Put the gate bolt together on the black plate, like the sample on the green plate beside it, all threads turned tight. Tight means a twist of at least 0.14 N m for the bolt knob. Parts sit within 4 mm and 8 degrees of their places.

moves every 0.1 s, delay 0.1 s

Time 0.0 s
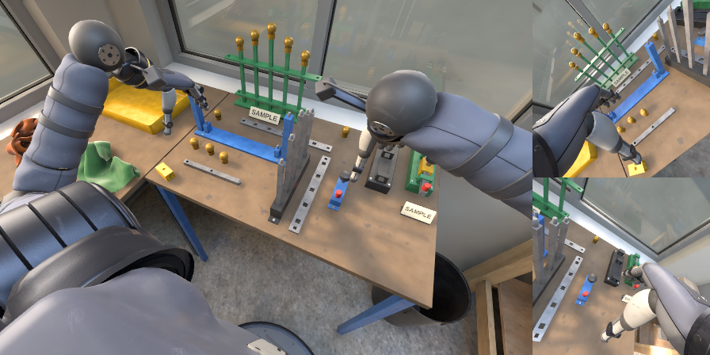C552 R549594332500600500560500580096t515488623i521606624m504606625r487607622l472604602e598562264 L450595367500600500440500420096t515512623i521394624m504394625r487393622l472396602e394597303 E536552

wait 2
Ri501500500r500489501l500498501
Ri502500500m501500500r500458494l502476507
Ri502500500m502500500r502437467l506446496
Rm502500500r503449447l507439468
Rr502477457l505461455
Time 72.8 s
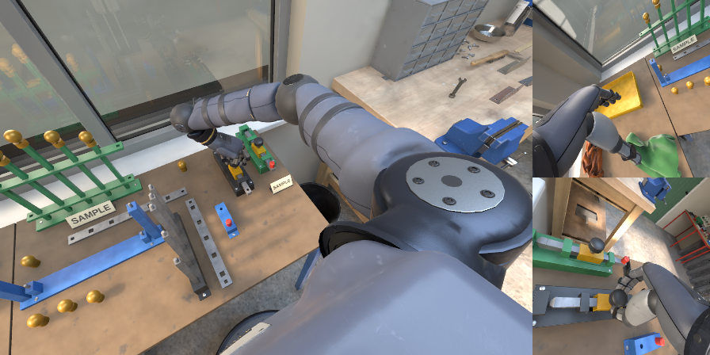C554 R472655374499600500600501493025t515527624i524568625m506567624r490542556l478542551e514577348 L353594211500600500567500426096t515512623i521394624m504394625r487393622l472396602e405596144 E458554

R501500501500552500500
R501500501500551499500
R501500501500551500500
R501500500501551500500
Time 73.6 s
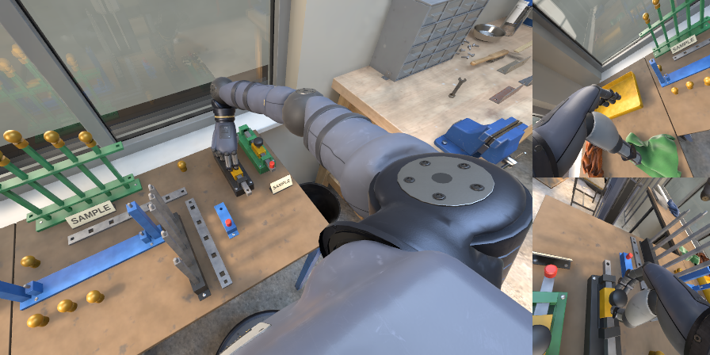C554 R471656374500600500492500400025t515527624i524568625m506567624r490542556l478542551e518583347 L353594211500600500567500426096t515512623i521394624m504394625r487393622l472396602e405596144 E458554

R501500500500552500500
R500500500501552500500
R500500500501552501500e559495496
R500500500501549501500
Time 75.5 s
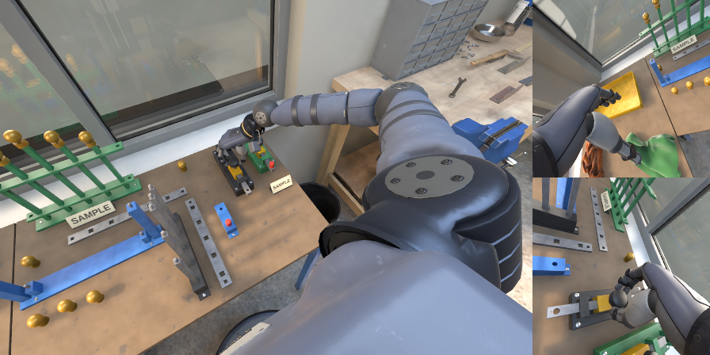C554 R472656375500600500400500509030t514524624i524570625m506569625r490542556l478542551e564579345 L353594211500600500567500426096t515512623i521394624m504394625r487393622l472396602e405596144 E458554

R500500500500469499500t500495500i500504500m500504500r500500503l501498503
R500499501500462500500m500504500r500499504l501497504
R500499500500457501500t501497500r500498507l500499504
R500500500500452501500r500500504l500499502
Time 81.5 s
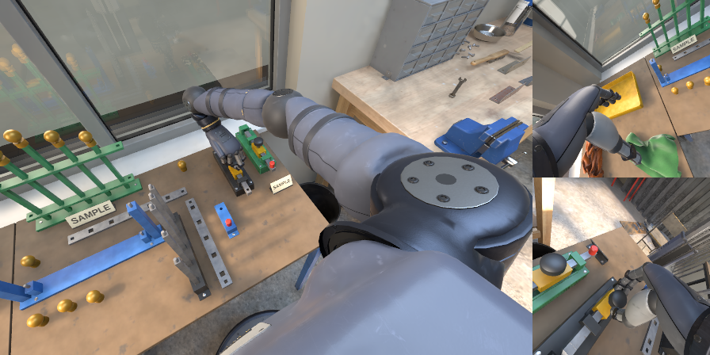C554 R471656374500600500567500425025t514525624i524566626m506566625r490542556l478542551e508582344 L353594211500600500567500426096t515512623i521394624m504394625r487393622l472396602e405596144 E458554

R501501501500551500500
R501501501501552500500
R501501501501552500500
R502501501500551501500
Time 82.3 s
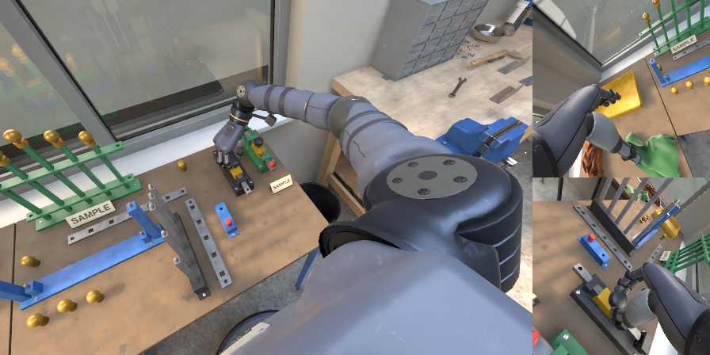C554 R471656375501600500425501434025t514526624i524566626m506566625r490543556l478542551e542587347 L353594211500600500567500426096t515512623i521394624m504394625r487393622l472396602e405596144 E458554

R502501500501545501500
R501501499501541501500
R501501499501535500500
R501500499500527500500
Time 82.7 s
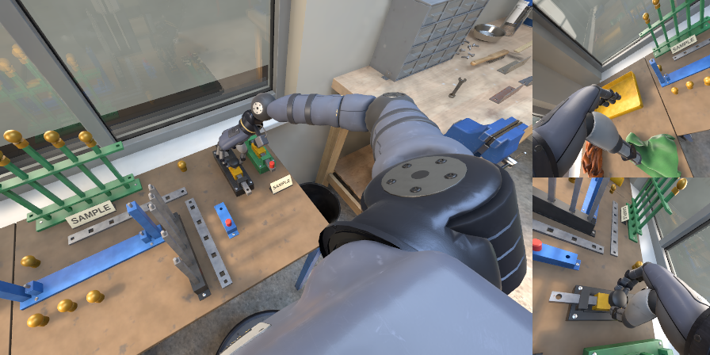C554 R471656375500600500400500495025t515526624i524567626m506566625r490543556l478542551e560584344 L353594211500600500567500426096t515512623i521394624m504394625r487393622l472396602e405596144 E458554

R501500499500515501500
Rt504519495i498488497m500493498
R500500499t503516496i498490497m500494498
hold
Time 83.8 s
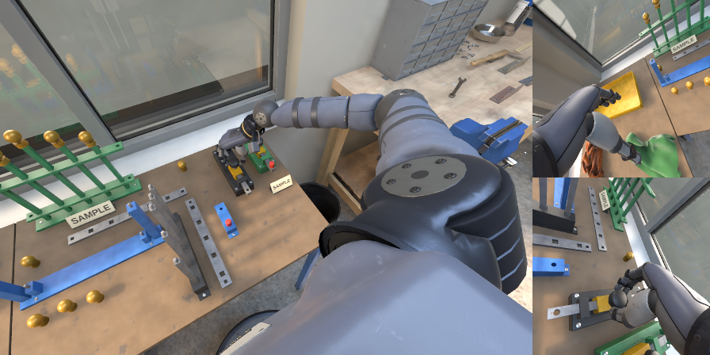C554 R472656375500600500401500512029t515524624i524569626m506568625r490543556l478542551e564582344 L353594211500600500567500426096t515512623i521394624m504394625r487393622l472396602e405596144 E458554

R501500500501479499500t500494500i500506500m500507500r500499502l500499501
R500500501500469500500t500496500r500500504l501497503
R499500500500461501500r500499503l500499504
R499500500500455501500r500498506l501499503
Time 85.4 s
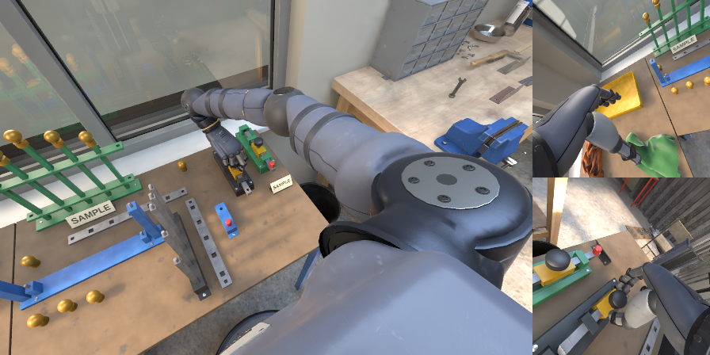C554 R472656374500600499585500447042t515518624i524575626m506575625r490540566l479539559e508581345 L353594211500600500567500426096t515512623i521394624m504394625r487393622l472396602e405596144 E458554

R501500501501448500500
R500500500500449500500
R500500499500449500500
R500500500500449500500
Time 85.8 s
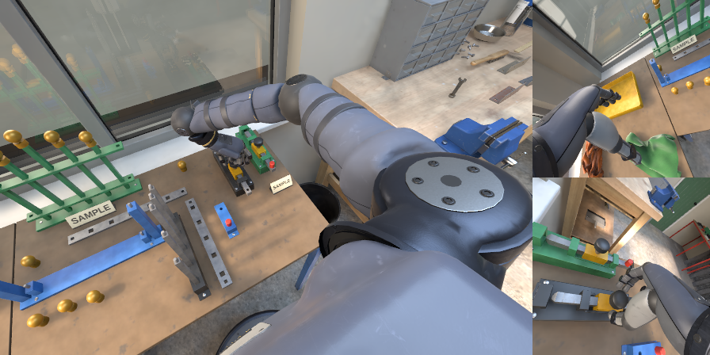C554 R472656375500600500597501523042t515518624i524575626m506575625r490540566l479539559e516577348 L353594211500600500567500426096t515512623i521394624m504394625r487393622l472396602e405596144 E458554

R500500500500449500500
R500500499500449500500
R500500499500449500500
R500500499500449500500
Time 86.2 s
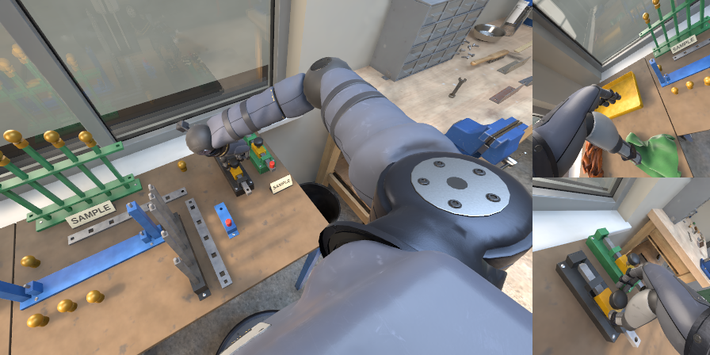C554 R472656375500600500552500585042t515518624i524575626m506575625r490540566l479539559e528571352 L353594211500600500567500426096t515512623i521394624m504394625r487393622l472396602e405596144 E458554

R500499500500449501500
R501499500500455501500
R501500500500466500500
R500500500500480500500
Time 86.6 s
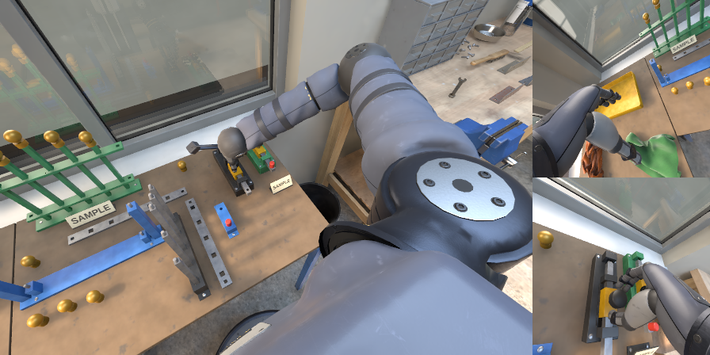C554 R472656374500600500484500599042t515518624i524575626m506575625r490540566l479539559e543565353 L353594211500600500567500426096t515512623i521394624m504394625r487393622l472396602e405596144 E458554

R499500500500492501500
R499500500
hold
hold
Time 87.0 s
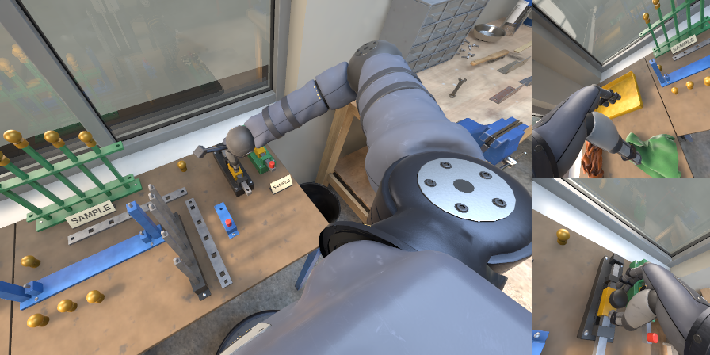C554 R472656374500600500472500596042t515518624i524575626m506575625r490540566l479539559e547564353 L353594211500600500567500426096t515512623i521394624m504394625r487393622l472396602e405596144 E458554

hold
Rt500505500i500494500m500495500
Rt500512500m500489500
Ri500494500
Rt500504500i500493500m500495500
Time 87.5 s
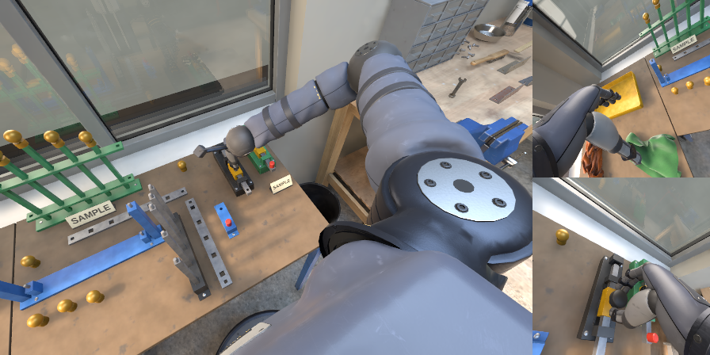C554 R472656374500600500472500596029t515525625i524570626m506568626r490540566l479539559e547564353 L353594211500600500567500426096t515512623i521394624m504394625r487393622l472396602e405596144 E458554

Rt500506498i500495499m500497498
Rt502518494i499491497m500491496r500500497l500500498
Rt503527491i498488496m499487495l501500497
Rt502521493i498491497m499490496r500500497
R500499500500502500500t502522493i498489497m500489496r500500497l501501497
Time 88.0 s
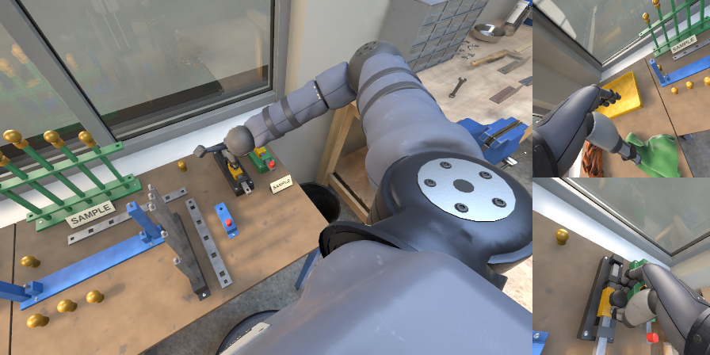C554 R472656374500600500472500596026t515526624i524567625m506567625r490540564l479539558e547564353 L353594211500600500567500426096t515512623i521394624m504394625r487393622l472396602e405596144 E458554

R500500500500512500500t502521494r500500497
R500500501500524500500r500500497l500500498e479502502
R500500501500537499500r500500497l500500498
R500500501500547499500
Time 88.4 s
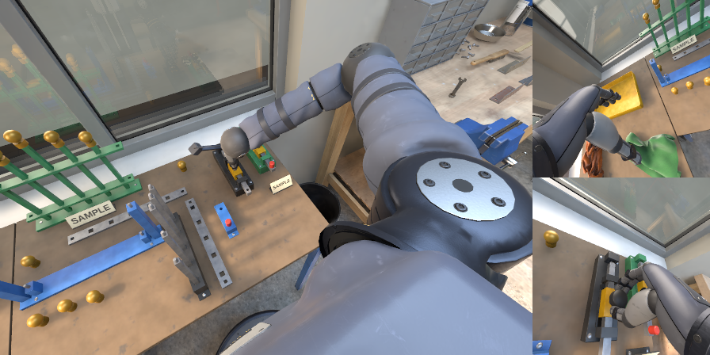C554 R471656374499600500490500600026t515526624i524567625m507567625r490540561l479540555e543565353 L353594211500600500567500426096t515512623i521394624m504394625r487393622l472396602e405596144 E458554

R500500500500552500500t502525492i499488497m499488496r500501497l500501498
R500500500500552500500t503528490i498487496m499486494l500501498
R500500500500551499500t503531489i498485496m499485494
R500500500500551499500r500501499l500501499
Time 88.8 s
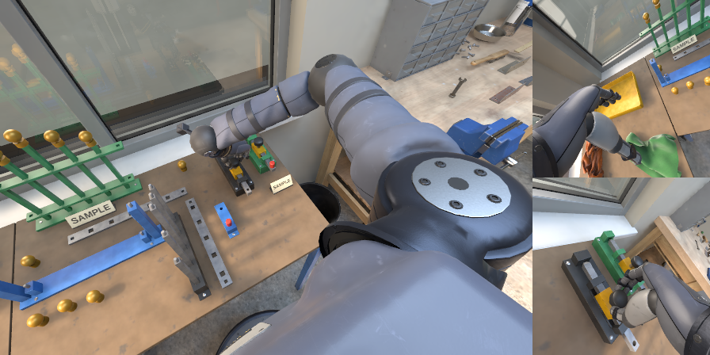C554 R472656375499600500561500580025t515526624i524566625m506567625r490541557l478540552e528570352 L353594211500600500567500426096t515512623i521394624m504394625r487393622l472396602e405596144 E458554

R501500500500552500500t503527490i498487496m500486494
R501500500500552500500t504530489i498486495m500485494r500502499
R500500500500551500500t504529489
R500500500500551500500t504528490i498487496m499486494
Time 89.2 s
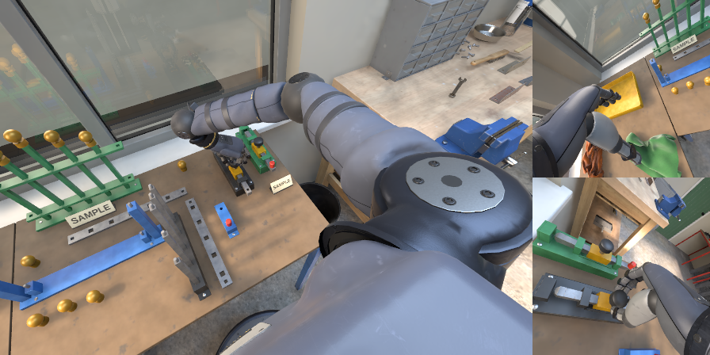C554 R472656374500600500599500513025t514526624i524566625m507567625r490542556l478541551e516577348 L353594211500600500567500426096t515512623i521394624m504394625r487393622l472396602e405596144 E458554

R501500501500551500500
R501500501500551500500
R501500501500551500500
R501500500500551500500t504527491
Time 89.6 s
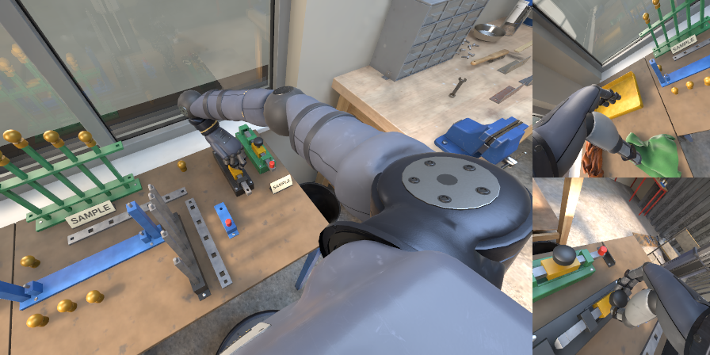C554 R472656374500600500579500439025t515527624i525566625m506567625r490543556l478541551e508581344 L353594211500600500567500426096t515512623i521394624m504394625r487393622l472396602e405596144 E458554

R500500500500551500500
R501500501501551500500
R501500501501551500500t503523493i498489497m500489496
R500500501500552501500t503520494i498491497m500490496
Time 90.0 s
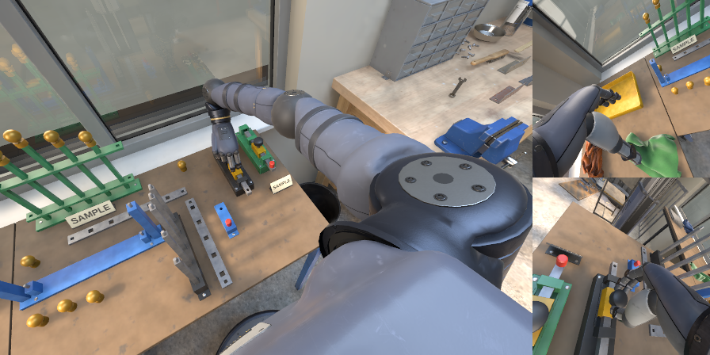C554 R472656374500600500513500401025t515527624i525566625m506567625r490543556l478541551e515583346 L353594211500600500567500426096t515512623i521394624m504394625r487393622l472396602e405596144 E458554

R500500501500552501500t503523493i498489497m500489496
R501500500500552500500t503525491i497488496m499487495
R501500500500552500500t504529489i497485495m499485494
R500500500500550501500t504530489
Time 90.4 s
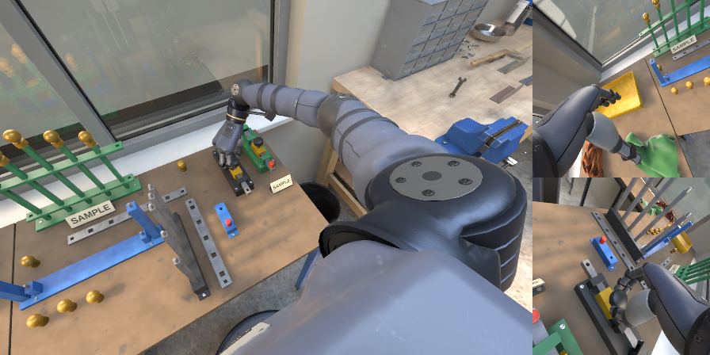C554 R471656375501600500439500421025t515526624i524567625m506567625r490543556l478541551e539587347 L353594211500600500567500426096t515512623i521394624m504394625r487393622l472396602e405596143 E458554

R500500500501546501500
R500500500501543500500
R500500500500538500500m500484494
R500500501500532501500
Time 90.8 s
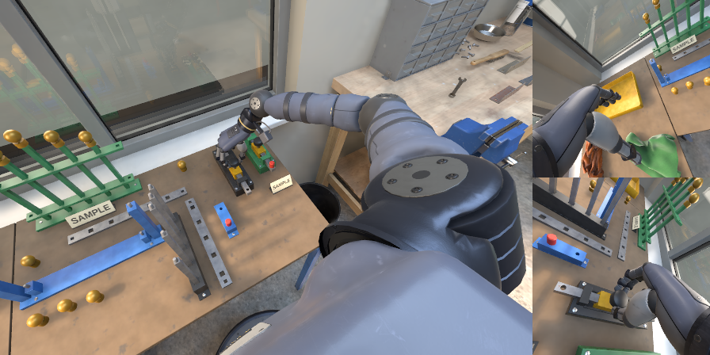C554 R471656375501600500402501480025t512527624i524566625m506568625r490543556l478541551e559584345 L353593211500600500567500426096t515512623i521394624m504394625r487393622l472396602e405596144 E458554

R500500501500521501500t511529489i498487496
R501500501500509500500t512528490m498484493
Rt513527491i498488497m498485494
Rt513525492i497489497
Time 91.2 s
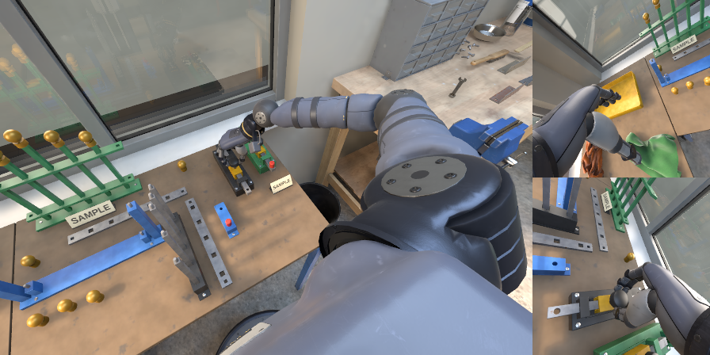C554 R471656375500600500401500511024t509527624i525566625m507568625r490543556l478541551e564582344 L353594211500600500567500426096t515512623i521394624m504394625r487393622l472396602e405596144 E458554

Rt513524492m499487495
Rt506511498i498495499m500494498
R500499500t499500500i501500500m501500500
Rt500499500i500501500m500502500
Rt500498500i500502500m500503500
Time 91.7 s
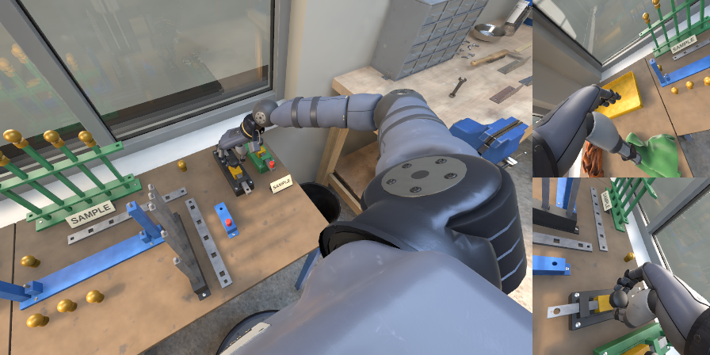C554 R471656375500600500401500511027t509526624i525567625m506568626r490543556l478541551e564582344 L353594211500600500567500426096t515512623i521394624m504394625r487393622l472396602e405596144 E458554

Rt500497500i500504500m500504500
Rt502492500i500508500m500507500r500499502l500499501
Rt504494500i499507500m500504500r500499504l501497503
Rt504496500i499503500r500497505l501498505
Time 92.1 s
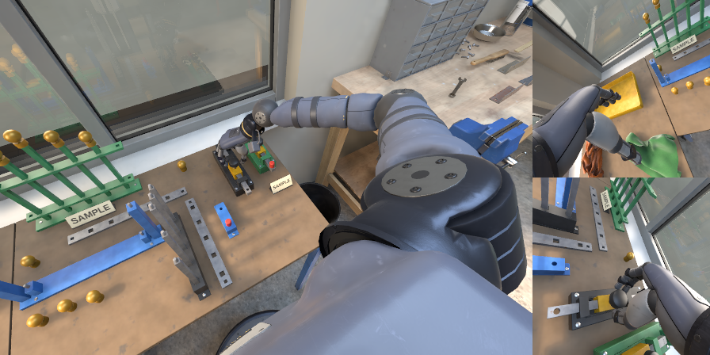C554 R471656375500600500401500512039t510520624i525573626m506574626r490542557l478541552e564582344 L353594211500600500567500426096t515512623i521394624m504394625r487393622l472396602e405596144 E458554

Rt503499501i499500500r500499506l500499503
Rl500500502
Rt502501500r499501503l500500502
Rr500500502
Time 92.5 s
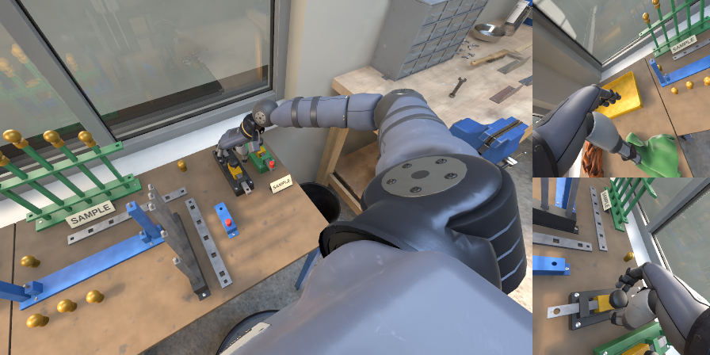C554 R471656375500600500401500512042t514518625i524575626m506575626r490541564l478539556e564582344 L353594211500600500567500426096t515512623i521394624m504394625r487393622l472396602e405596144 E458554

R500497500r500500502
R500493500l501500502
R500487497500499500500
R500482493500498500500
R497485480500493500500l500500501
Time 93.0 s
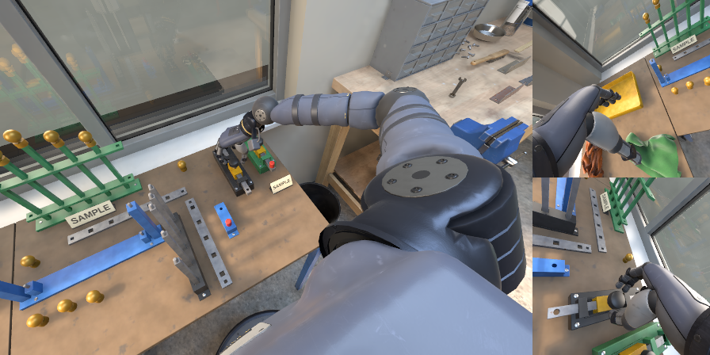C554 R471653374500600500401500511041t515519624i524575626m506575626r490541566l479539559e565580344 L353594211500600500567500426096t515512623i521394624m504394625r487393622l472396602e405596144 E458554

R495493462500487500500r500499500
R494502450500483500500
R496508448500482500500
R498513449500481500500
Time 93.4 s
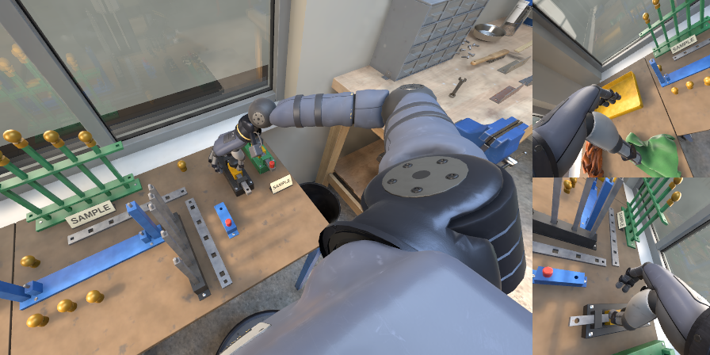C554 R470649360500600500400500494041t515519624i524575626m506575626r490540566l479539559e567579344 L353594211500600500567500426096t515512623i521394624m504394625r487393622l472396602e405596144 E458554

R500518450500481500500
R501520454499483500500e495508499
R501518459499485500500
R500513468500488500500
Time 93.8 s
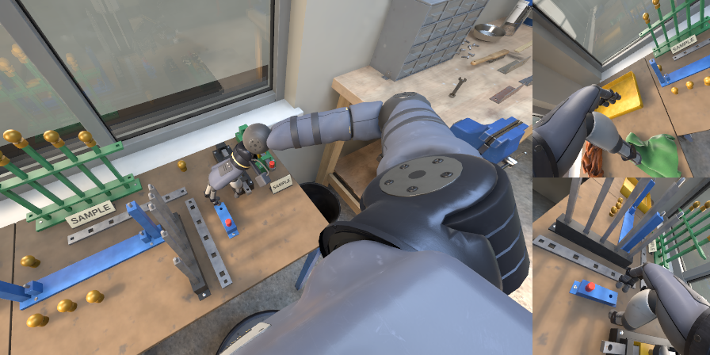C554 R469656338500600500406500467041t515519624i524575626m506575626r490540566l479539559e566583343 L353594211500600500567500426096t515512623i521394624m504394625r487393622l472396602e405596144 E458554

R500508478500492500500
R500504489500496500500
R500502496499498500500
hold
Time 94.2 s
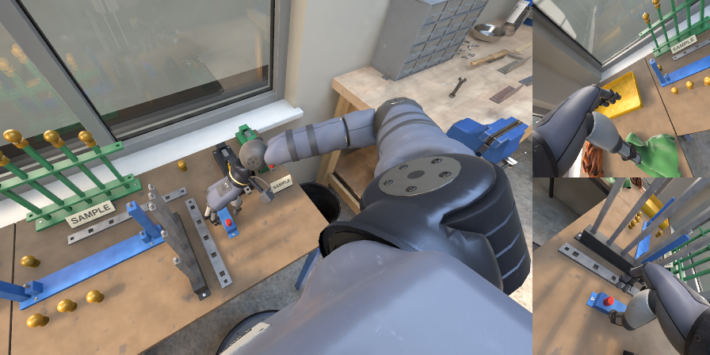C554 R469660328500600501411500454041t515519624i524575626m506575626r490540566l479539559e564586342 L353594211500600500567500426096t515512623i521394624m504394625r487393622l472396602e405596144 E458554

R500500501500500500500
hold
R500499500i500499500m500499500
R500502500t500504500i500494500m500494500
R500507500
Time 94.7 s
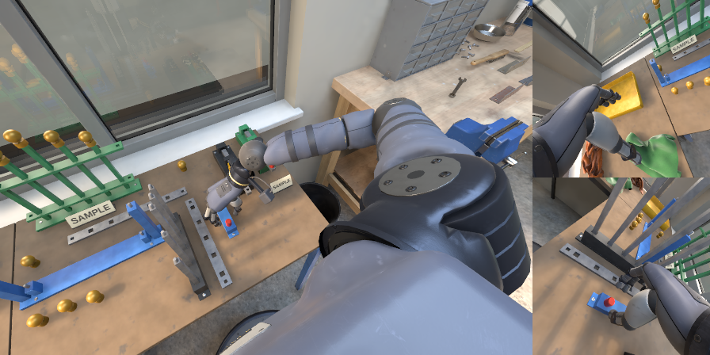C554 R469661328500600500411500454041t515519624i524575626m506575626r490540566l479539559e564586342 L353594211500600500567500426096t515512623i521394624m504394625r487393622l472396602e405596144 E458554

R500512500t500504500i500494500m500494500
R501514500t500504500
R501514499m500498500
R500512500i500498499m500498499
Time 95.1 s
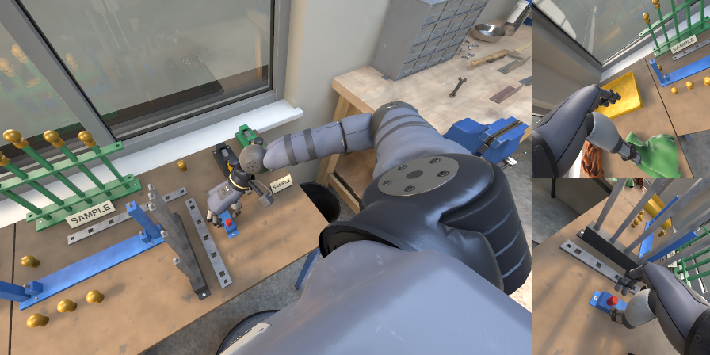C554 R469665327500600500411500454029t515524624i524568626m506568626r490540566l479539559e563588342 L353594211500600500567500426096t515512623i521394624m504394625r487393622l472396602e405596144 E458554

R500508500t501510498i499494499m500494498r500501498l500501498
R500504500t500503499i500498499m500498499r500501500l500501500
Rt500509498i499496499m500496499r500500498l500500499
Rt499496501i500504501m500503501r500500501l500500501
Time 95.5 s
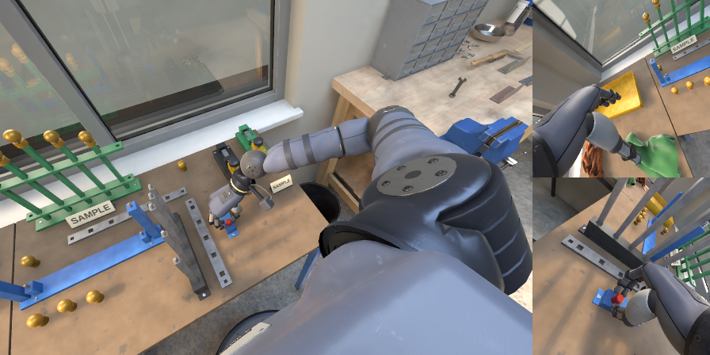C554 R469669327500600500411500454018t516531623i523563625m506564624r490541565l479540558e562590341 L353594211500600500567500426096t515512623i521394624m504394625r487393622l472396602e405596144 E458554

Rl500499501
Ri501500501m500499501
Ri500495500m500496500
hold
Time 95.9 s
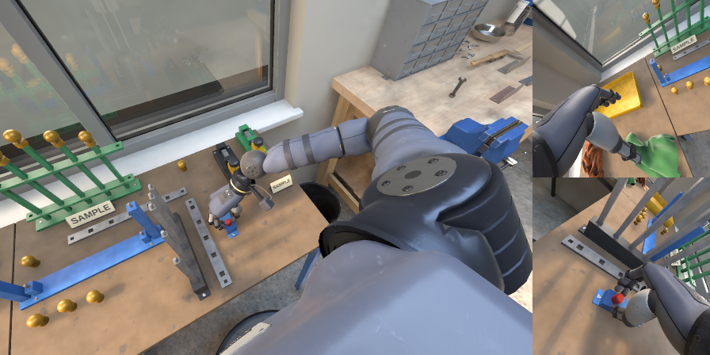C554 R469669327500600500411500454023t515528624i524566626m506565625r490541566l478539560e562590341 L353594211500600500567500426096t515512623i521394624m504394625r487393622l472396602e405596144 E458554

Ri500495500m500495500
Ri500495500
Ri500495500m500496500
Ri500494500m500495500
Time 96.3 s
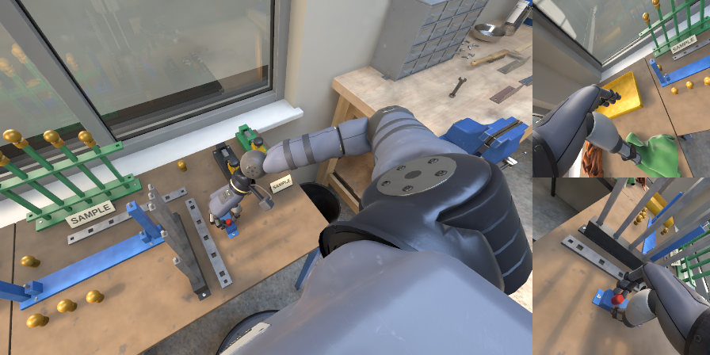C554 R469669327500600500411500454017t515527624i524559626m506559625r490541566l478539560e562590341 L353594211500600500567500426096t515512623i521394624m504394625r487393622l472396602e405596144 E458554

Ri500499500m500495500
R501500500t500501500i500498499m500500499
Rt501506499i499496498m500499498l501500499
Rt501512498i499494498m500497498r500500497l501501498
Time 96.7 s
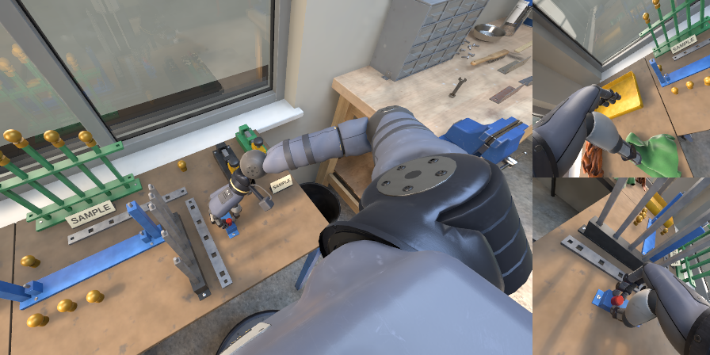C554 R469669327500600500411500454014t515527624i524557626m506556625r490541566l478539560e562590341 L353594211500600500567500426096t515512623i521394624m504394625r487393622l472396602e405596144 E458554

Rt502517495i498491497m500493497l501500497
Rr500500497l501500497
R500496500i497489496m499491496r500500497l500500497
R500490500t501514496m499490496
